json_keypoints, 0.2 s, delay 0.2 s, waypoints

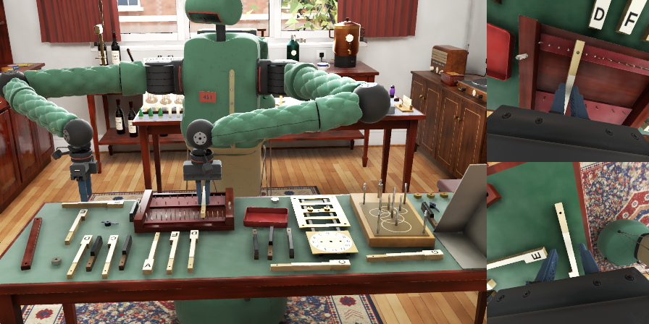R 595 -376 843, 0 0 -100, -99 -12 0, 40. L 645 16 861, 0 0 -100, 14 -99 0, 11. Base. Camera 2026 288 1490, -93 -10 -34, -10 99 -1
{"right": {"points": [595.1, -376.2, 963.4, 624.8, -372.6, 843.3, 564.9, -379.7, 843.4]}, "left": {"points": [644.7, 16.7, 980.7, 646.6, 0.8, 860.7, 642.4, 31.5, 860.6]}, "base": [0.0, 0.0, 0.000]}

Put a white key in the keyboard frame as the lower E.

{"right": {"points": [595.5, -376.4, 963.7, 624.9, -372.7, 843.5, 564.5, -379.8, 843.9]}, "left": {"points": [644.7, 15.4, 970.3, 646.4, 5.8, 850.2, 643.7, 25.7, 850.3]}, "base": [0.0, -0.3, -0.001]}
